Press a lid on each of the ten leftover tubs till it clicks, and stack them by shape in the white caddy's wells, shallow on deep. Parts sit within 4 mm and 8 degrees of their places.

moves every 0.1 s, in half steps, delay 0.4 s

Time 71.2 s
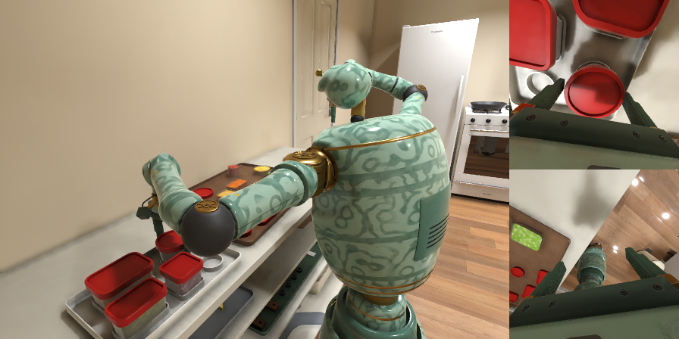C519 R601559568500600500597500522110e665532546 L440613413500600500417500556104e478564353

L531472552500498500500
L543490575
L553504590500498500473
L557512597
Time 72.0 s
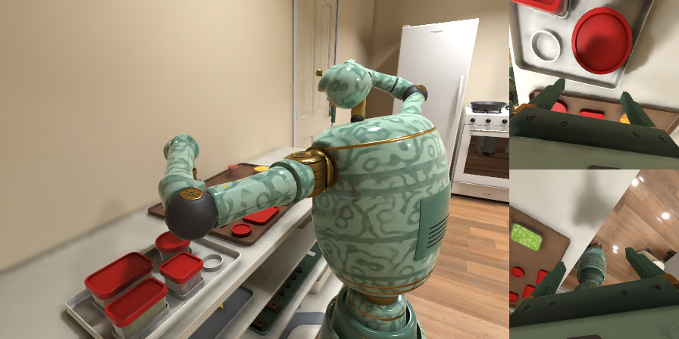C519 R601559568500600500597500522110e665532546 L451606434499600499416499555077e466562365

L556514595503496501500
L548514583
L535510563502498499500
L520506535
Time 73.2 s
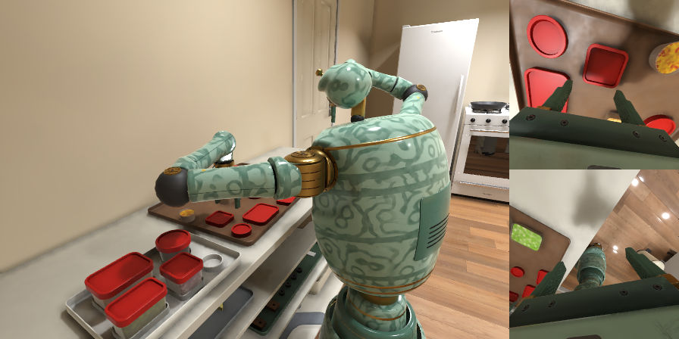C519 R601559568500600500597500522110e665532546 L471612469500600500414500552077e451564401

B520460499
B522455500
B523453500
B523453499
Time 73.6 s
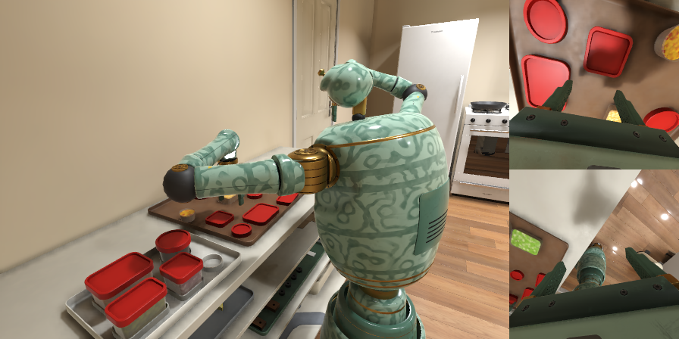C519 R606559578500600501598500522110e670532555 L476612479500600500415500552077e456564411

B521456499
B519462499
B515469500
B511478500
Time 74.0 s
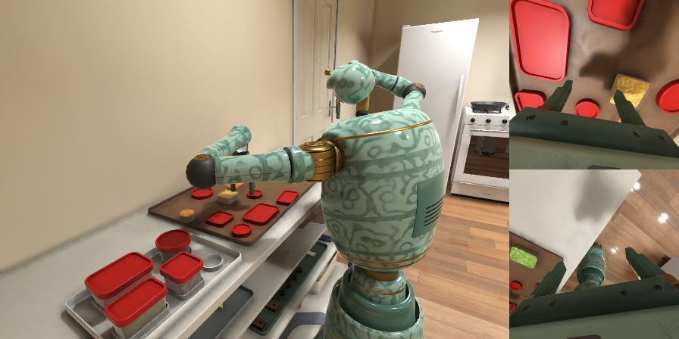C519 R615560596500600500598500522110e677532570 L484612497500600500415500552077e463564426

B506488500
hold
hold
hold
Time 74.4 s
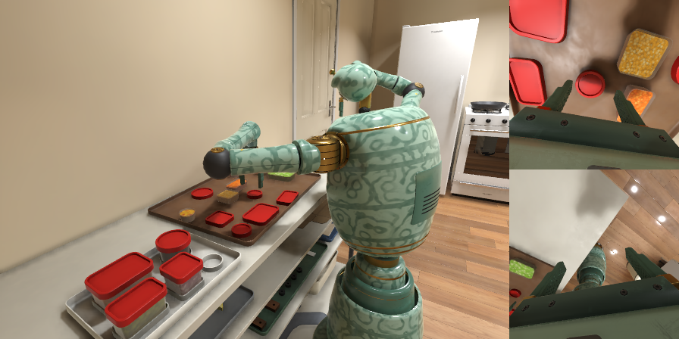C519 R623560612500600500598500522110e686532589 L492612513500600500415500552077e472564445

hold
hold
hold
L501502497
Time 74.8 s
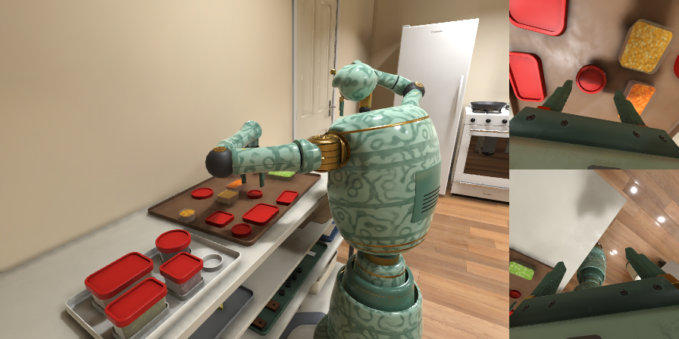C519 R623559612500600500598500522110e687532590 L492612514500600500415500552077e472564446

L506516494
L510532489
L506536491
L502536496
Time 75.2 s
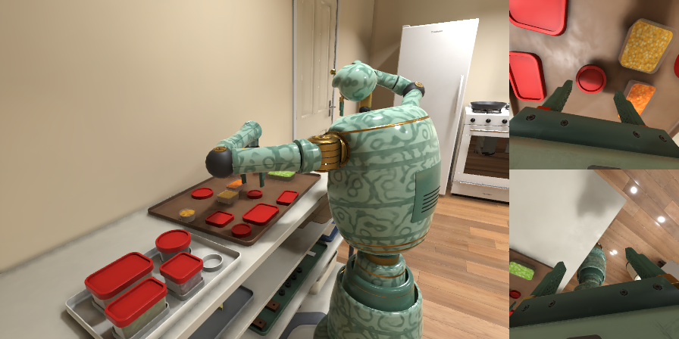C519 R623559612500600500598500522110e687532590 L493612514500600500415500552077e472564446

L502534499
L502528499
L500516500
hold
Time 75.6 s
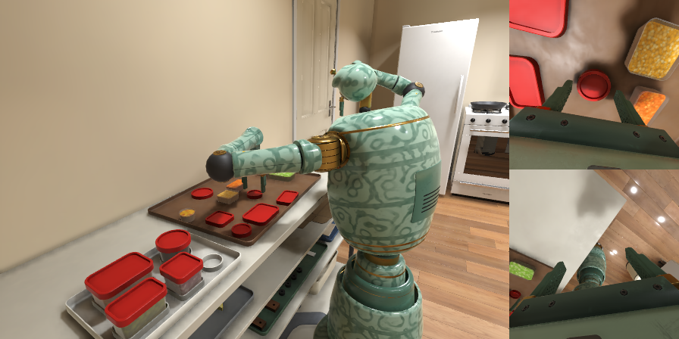C519 R623559612500600500598500522110e687532590 L494618512500600500415500552077e473567444

hold
L502498499500500500460
L502498499500500500460
L500500500500500500460
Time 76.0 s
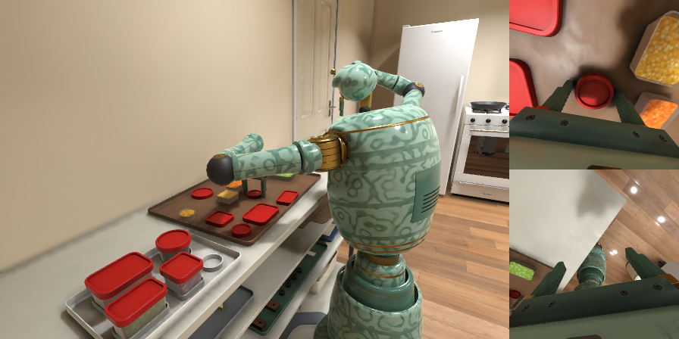C519 R623559612500600500598500522110e687532590 L494623512500600500415500552077e473569444

L500500500500500500490
L501498497500500500490
L501498497500500500490
L500500500
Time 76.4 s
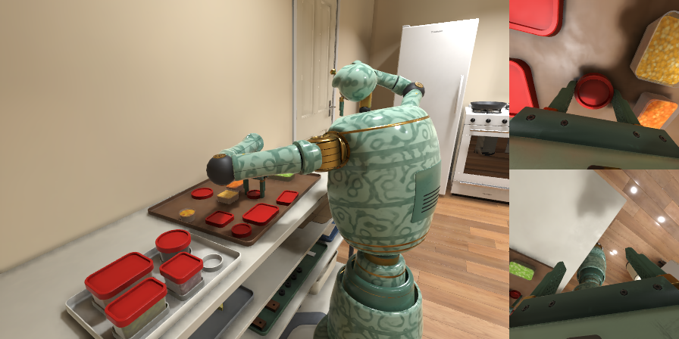C519 R623559612500600500598500522110e687532590 L494623512500600500415500552065e473569444

hold
hold
hold
hold
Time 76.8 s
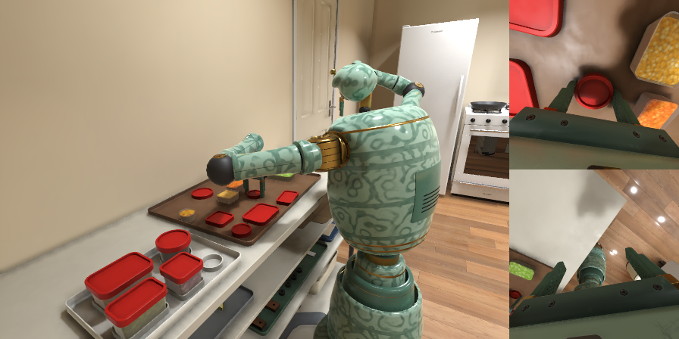C519 R623559612500600500598500522110e687532590 L494623512500600500415500552065e473569444

hold
hold
hold
hold
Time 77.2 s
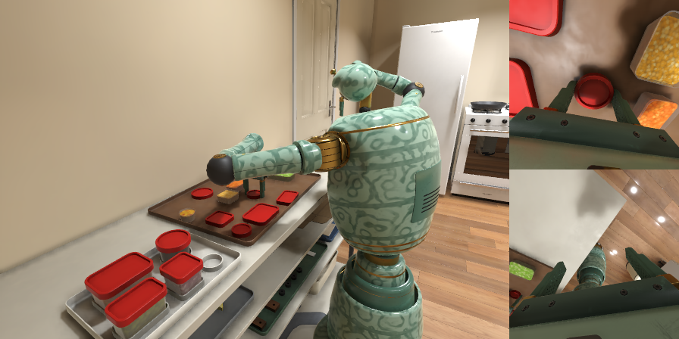C519 R623559612500600500598500522110e687532590 L494623512500600500415500552065e473569444

L500474504
L499448513
L493446533
L485458555
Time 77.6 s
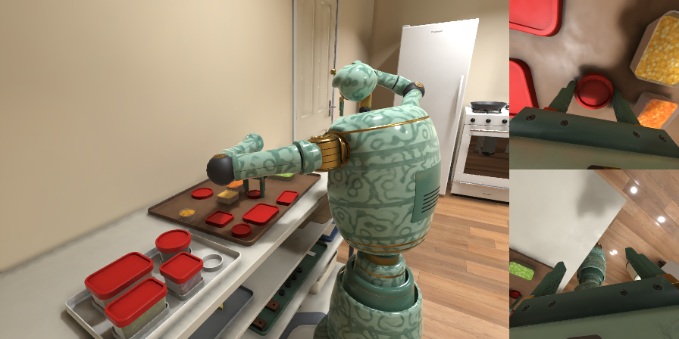C519 R623559612500600500598500522110e687532590 L494623512500600500415500552065e473569444

L479470578
L474478593
L473480598
L474482600
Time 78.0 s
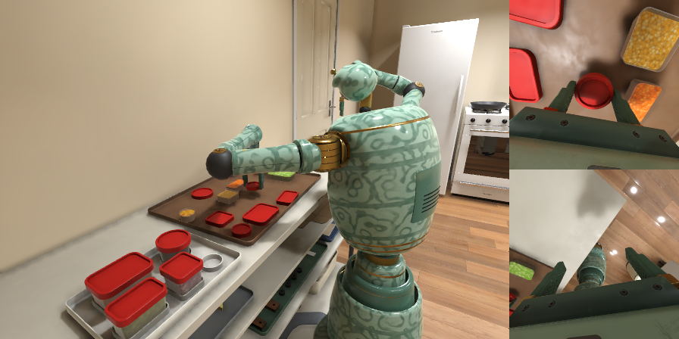C519 R624559612500600500598500522110e687532590 L492613519500600500415500552065e472565451

L474482600
L473484598
L473484598
L474482600
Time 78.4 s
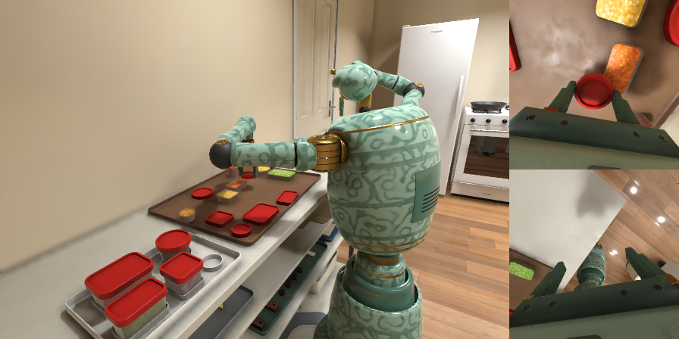C519 R623559613500600500598500522110e687532590 L487609537501600499415501552065e472564466

L472482601
L473484598
L477486583
L482490561
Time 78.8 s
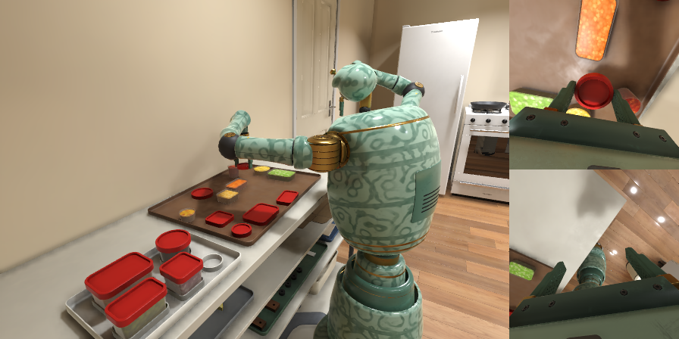C519 R623559612500600501598500522110e687532590 L480606559501600499415502552065e477562486

L490494533
hold
hold
hold
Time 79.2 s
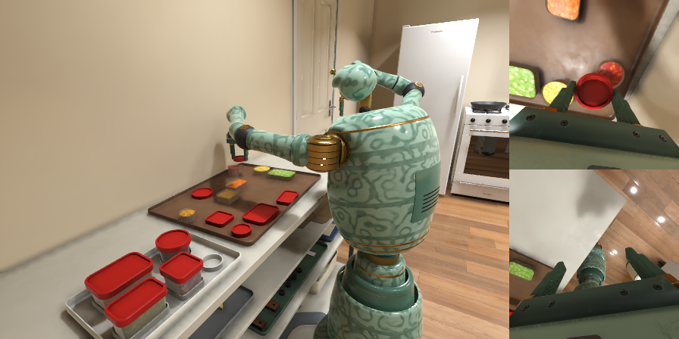C519 R623560613500600500598500522110e687532590 L475602579501600499415501552065e493559511

L480502484
L463506472
L462510470
L473516477
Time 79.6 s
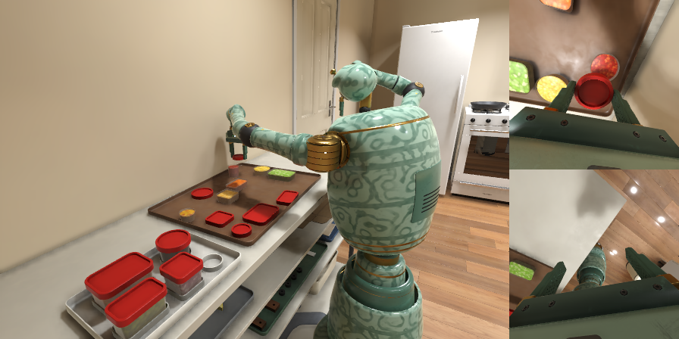C519 R623559612500600500598500522110e687532590 L474602580500600500415500552065e495559513

L488524489
L495530496
L499530498
L500530500
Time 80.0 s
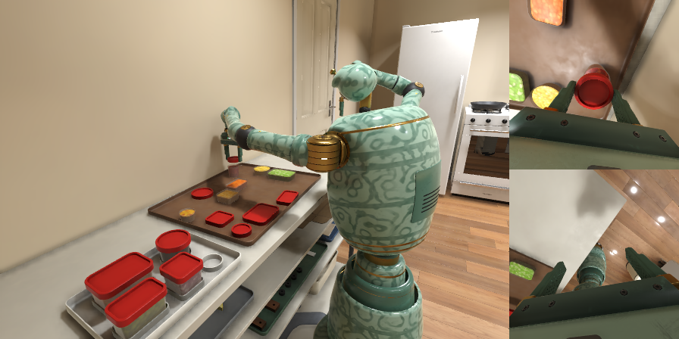C519 R623559612500600500598500522110e687532590 L467604575500600500415500552065e491560509

L502528499
L502530499
hold
L499528498
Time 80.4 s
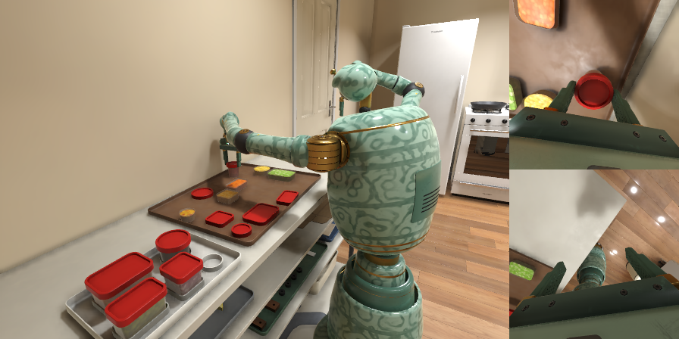C519 R623559612500600500598500522110e687532590 L466611575500600500415500552065e489564507

hold
hold
L499502498
L500482496
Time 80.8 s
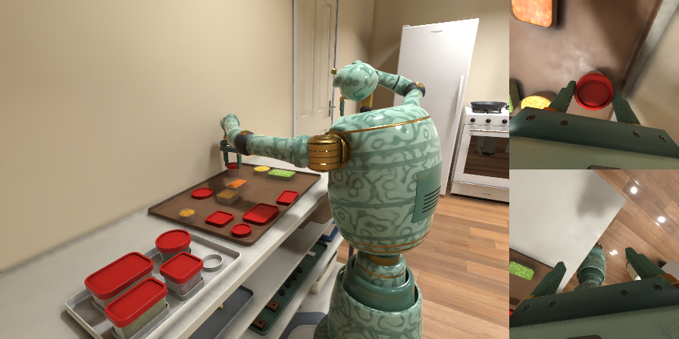C519 R624559612500600500598500522110e687532590 L466612575500600501415499552065e489565507

L499460484
L501444468500498500500
L502452440500496500500
L502470413500494500500
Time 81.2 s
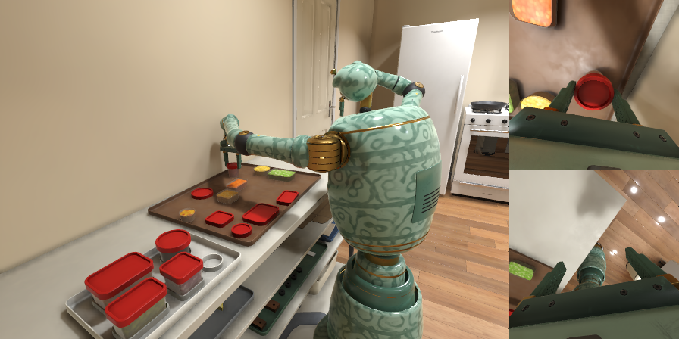C519 R623560613500600500598500522110e687532590 L466611575500600500415500552065e489565507

L498482397499492498500
L499486391498492497500
L501492390499492498500
L502496392499492498500
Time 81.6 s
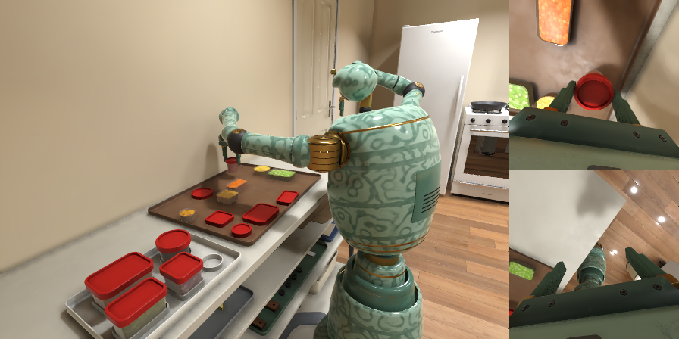C519 R623560613500600500598500522110e687532590 L467602563499600501413499550065e480561493

L501498390499492498500
L501498390498492497500
L501498390498492497500
L501498390497492499500
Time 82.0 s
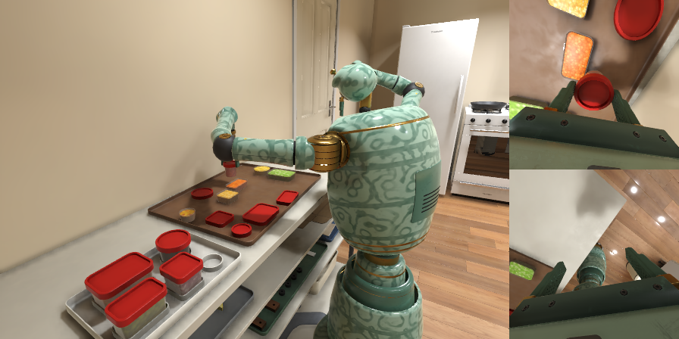C519 R623559613500600500598500522110e687532590 L467601543499600501411499545065e474561476

L501500390497492499500
L501500390499492498500
L499498391499492498500
L499498391499492498500
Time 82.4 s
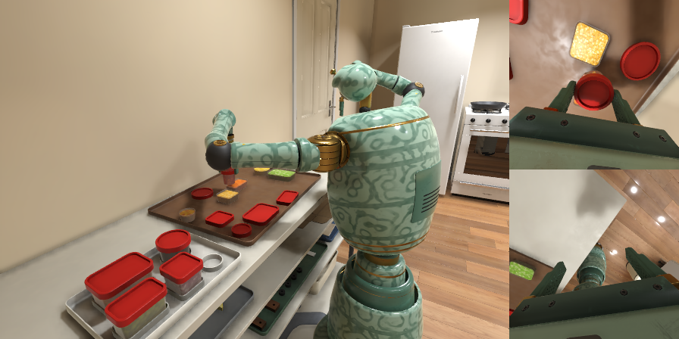C519 R623559613500600500598500522110e687532590 L467600519500600501408499540065e472561452

L499500391498492501500
L501500390498492501500
L502502392499492498500
L501502390499492498500
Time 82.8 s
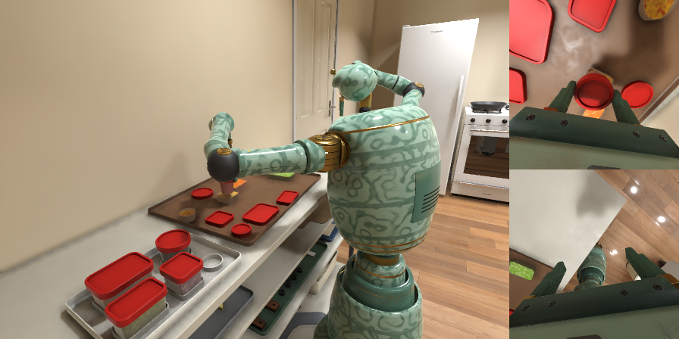C519 R623559612500600500598500522110e687532590 L468600493500600501406500534065e479562424

L501504390499492498500e573510420
L501504390498492501500e575516431
L499504391498492501500e578518436
L500504393499492498500e575516447
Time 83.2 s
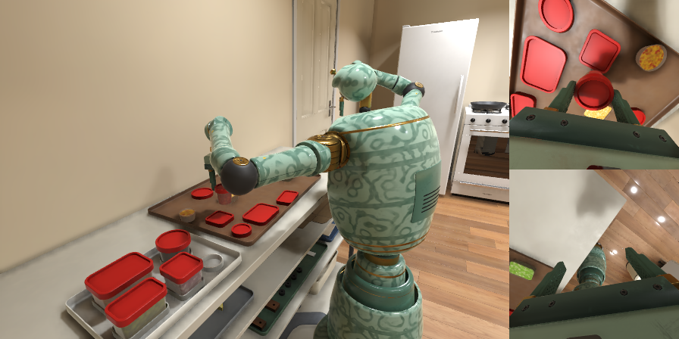C519 R623559612500600500598500522110e687532590 L468601473500600501404500529065e488562409

L500502407499494498500e566512458
L500502429498496501500e548510474
L500500460498498501500e528510484
Le510506494
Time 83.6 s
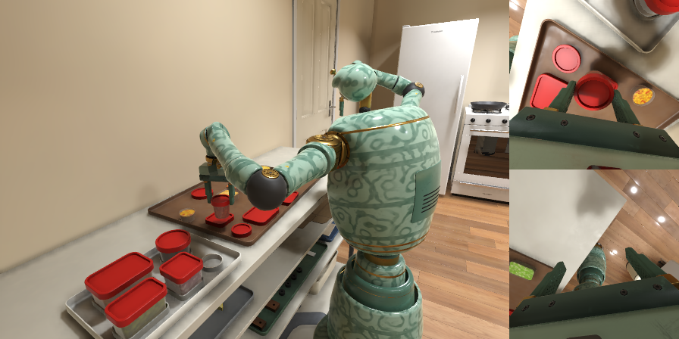C519 R623559612500600500598500522110e687532590 L469602448500600501403500522065e508566391

hold
L500500500
hold
B496504500
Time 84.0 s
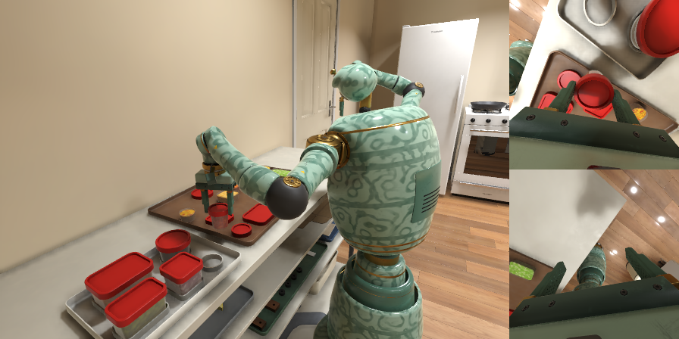C519 R623559612500600500598500522110e687532590 L469603438500600500402500521065e515568387

B488510500
B480517501
B474523501
B470527501
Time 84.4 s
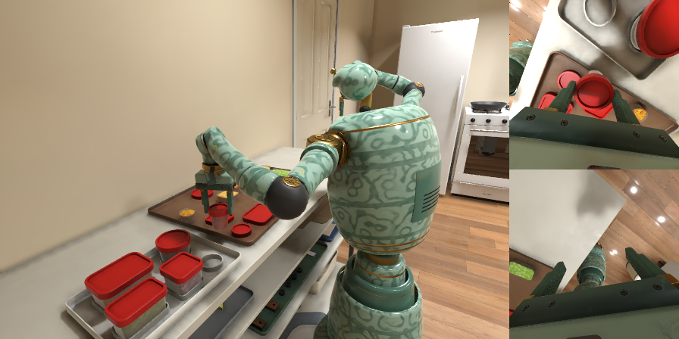C519 R623560612500600500598500522110e687532590 L469603438500600500402500521065e515568387

B468528502
B468528502
B470526501
B475522501
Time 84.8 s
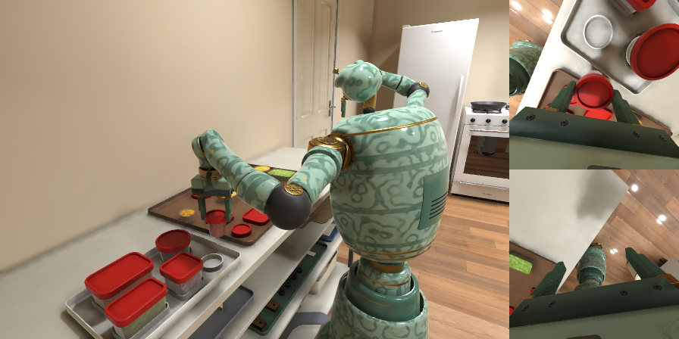C519 R622559600500600500598500522110e686532579 L468603425500600500402500520065e514568377

B483515501
B491509500
hold
hold
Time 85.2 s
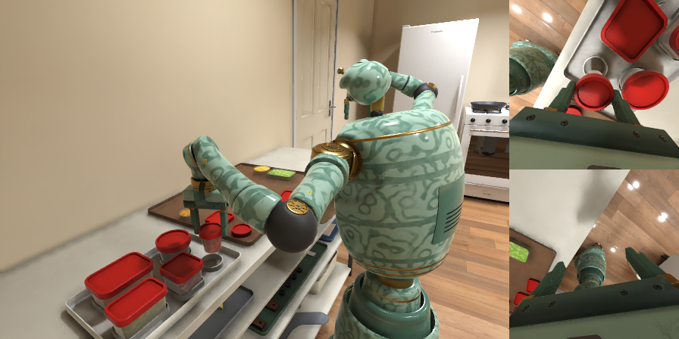C519 R621559582500600501597500523110e685532562 L467603407500600500402500520065e514568359

hold
hold
hold
hold
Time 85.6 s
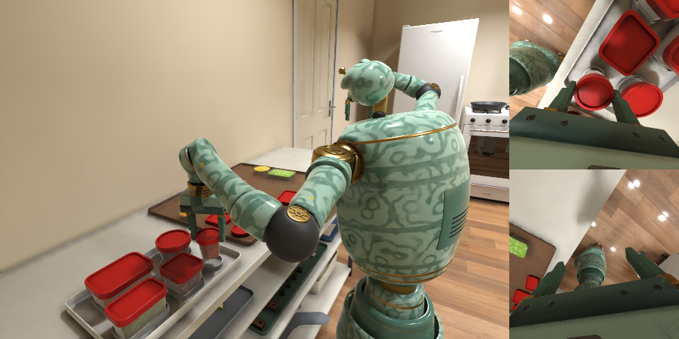C519 R620559578500600500597500523110e684532555 L467603402500600500402500520065e513568352

hold
hold
L500512504
L498526508
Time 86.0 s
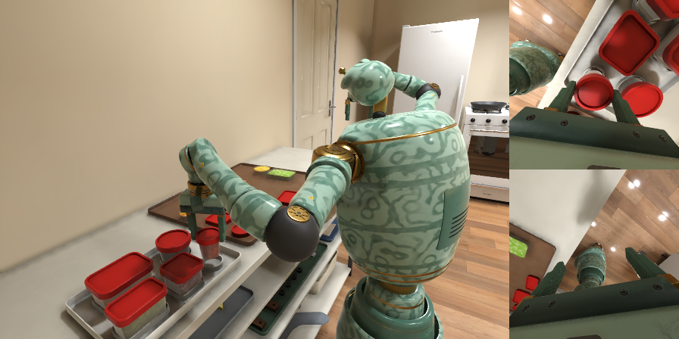C519 R620559578500600500597500523110e684532555 L467603402500600500402500520065e513568352

L499530506
L501530502
L502528499e506520498
L500526500e504520500
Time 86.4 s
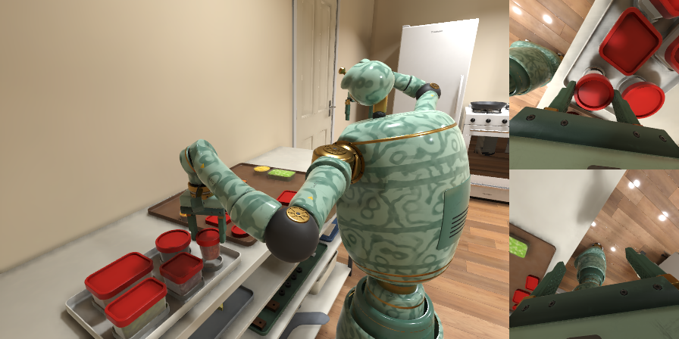C519 R620559578500600500597500523110e684532556 L467606403500600500402500520065e513569352

L500516500e501514502
Le502502499
hold
hold
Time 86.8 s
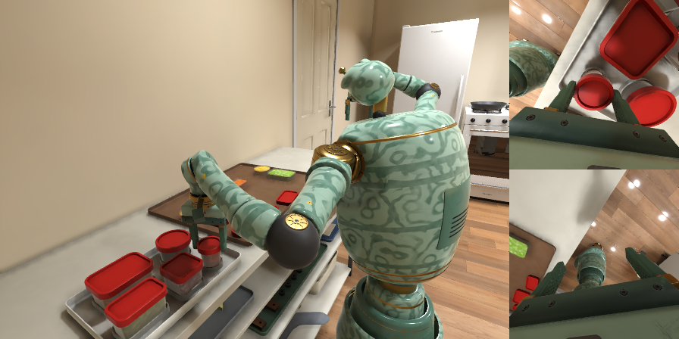C519 R620559578500600500597500523110e684532556 L467612404500600500402500520065e514573352

L500504500500500500511
hold
hold
hold
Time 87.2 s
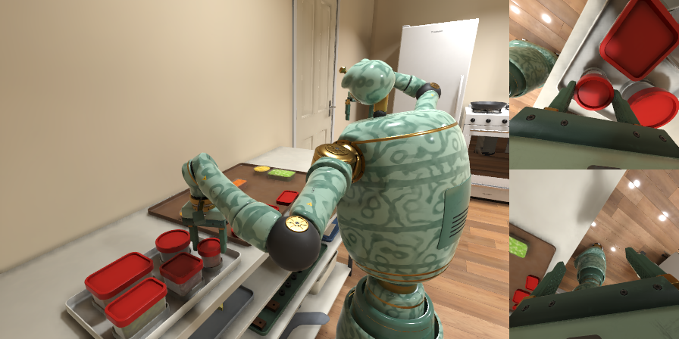C519 R620559578500600500597500523110e684531556 L467612404500600500402500520065e514573352

hold
hold
hold
hold
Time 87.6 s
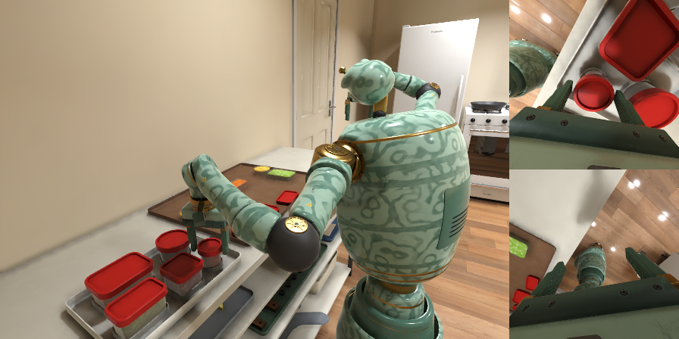C519 R620559578500600500597500523110e684532556 L467613404500600500402500520076e514573352

L501500497
hold
hold
L500498500
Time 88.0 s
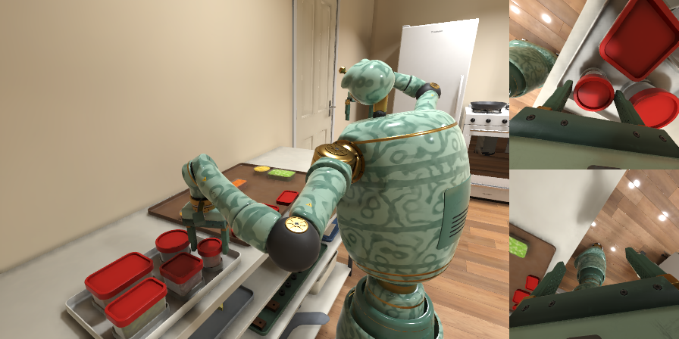C519 R620559578500600500597500523110e684532556 L467613404500600500402500520076e514573352

hold
hold
L502472503
L506450510
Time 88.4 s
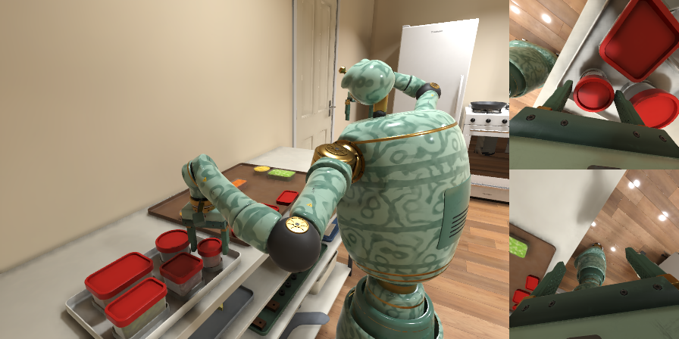C519 R620559578500600500597500523110e684532556 L467613403500600500402500520076e514573352

L519456533500502500500e479474508
L530476559499504498500e468482516
L539492584499506498500e454480525
L548502597502506499497e444484536
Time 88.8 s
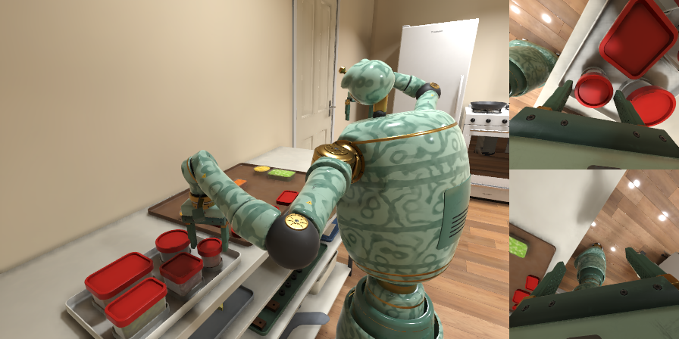C519 R620559578500600500597500523110e684532556 L467607404500600500402500520076e513570352

L552506600502506499500e436486545
L555508600502508499500e430486557
L556510602502508499500e424488570
L557510601502506499500
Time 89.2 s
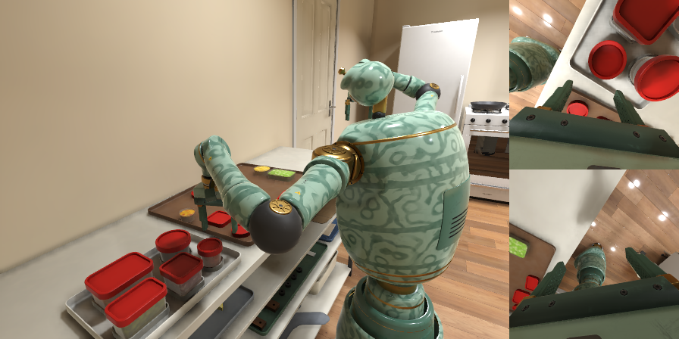C519 R620560578500600500597500523110e684532556 L473605418500600499403500523075e507567356

L561508599502506499500
L562508598502506499500
L561510599502506499500
L562510598502508499500
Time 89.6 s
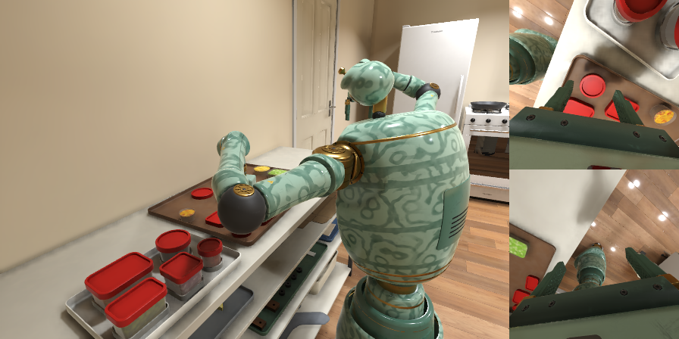C519 R620559578500600500597500523110e684532556 L485606440500600499404500528073e492564368

L564508597502508499500
L566508596502506499500
L566508593503506501500
L568508592503506501500
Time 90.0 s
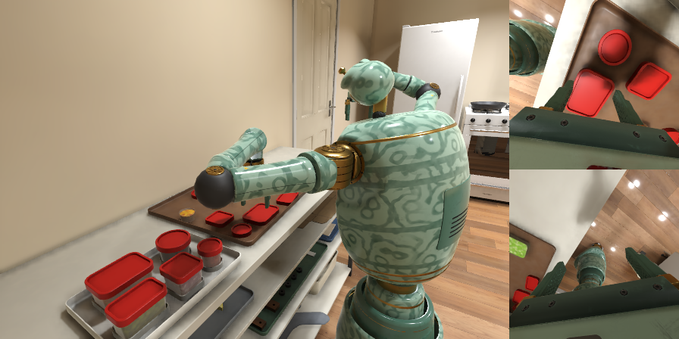C519 R620559578500600500597500523110e684532556 L497609461500600499405500532073e476562391

L571508592502506499500
L569508589502506499500
L558508577503506501500
L548506560
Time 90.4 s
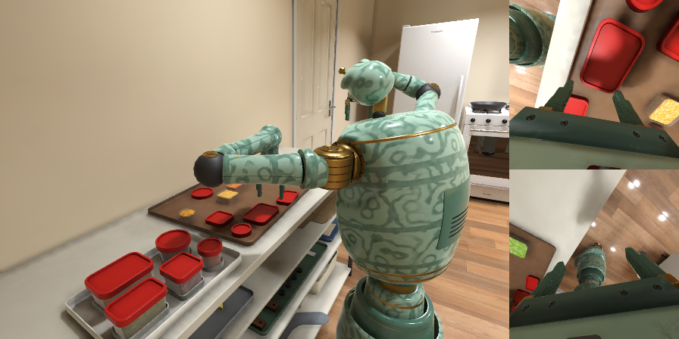C519 R620559578500600501597500523110e684532556 L513611484499600499407500537073e470561428

L526502533502502499500
hold
hold
hold
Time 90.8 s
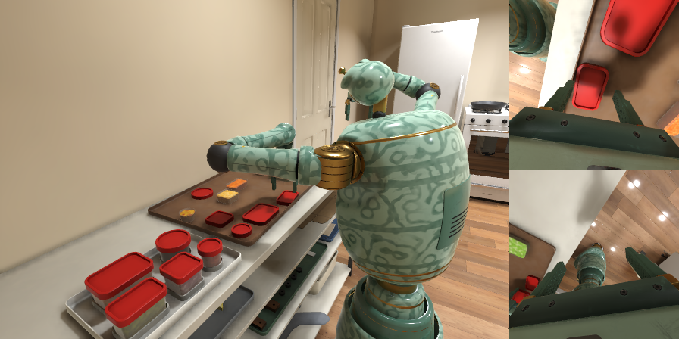C519 R620560578500600500597500523110e684532556 L524613499499600499409500541073e473560447

L502514499503502501460
L502528499503502501460
L501532497502500499473
L499528498
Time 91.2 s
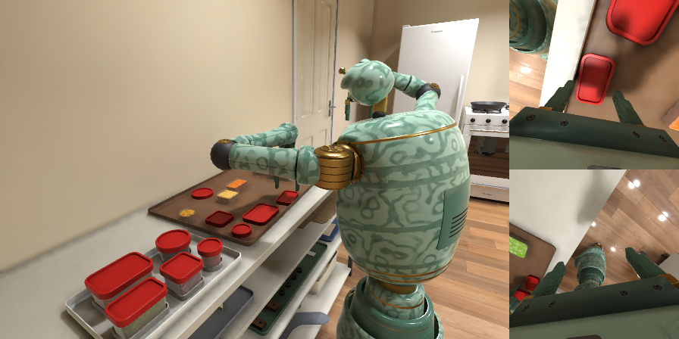C519 R620559578500600500597500523110e684532556 L526613502500600500409500541073e475560452

L496520500500500500500
L490512504
L487506506
L484500508
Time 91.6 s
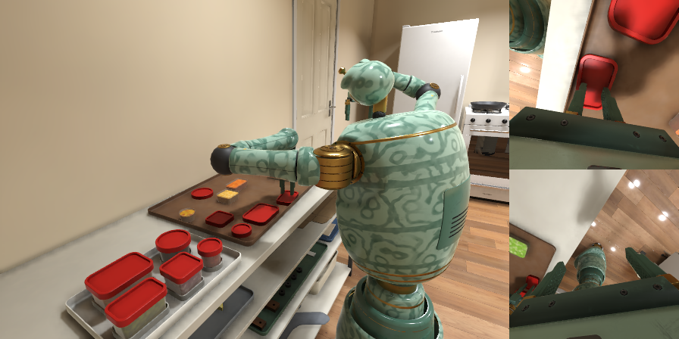C519 R620560578500600500597500523110e684532556 L526618502500600501409500542028e475564452

L482498509
L484500508
L490500504
hold
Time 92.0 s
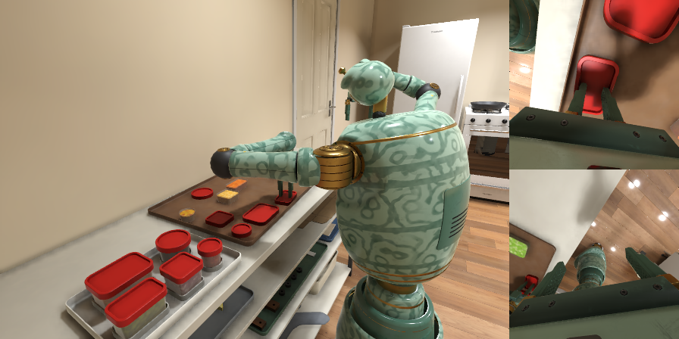C519 R620559578500600500597500523110e684532556 L524621503500600501409500542028e475567451

hold
hold
L501482497
L502466496498500501540
